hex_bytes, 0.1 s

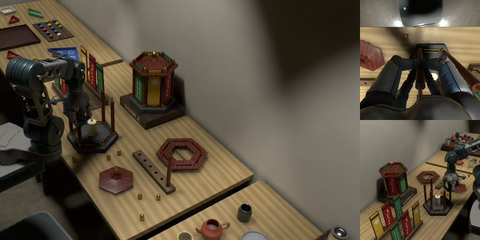R -355 1099 1406, 0 100 0, 16 0 99, 10, tips 0 -14 157, 14 0 157, 0 16 157, -15 0 157. Base. Camera 1269, 5 60 80, 100 -8 0

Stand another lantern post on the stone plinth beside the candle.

800800800800800800FFF80077C8628AD8008978008B189C74F800890800800800
